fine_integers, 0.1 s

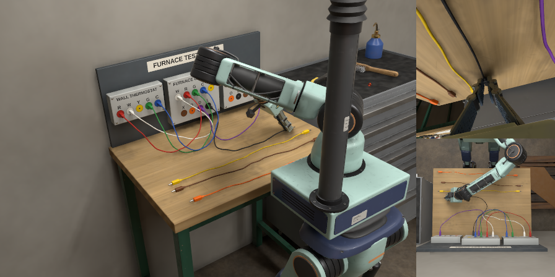R 486 -222 29, 0 -57 -82, 100 0 0, 11. Base. Camera -622 742 785, 77 -42 -48, -51 -86 -6
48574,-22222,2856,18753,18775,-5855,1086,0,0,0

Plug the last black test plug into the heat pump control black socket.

48315,-22142,6193,17725,19551,-5541,0,-1,0,-1
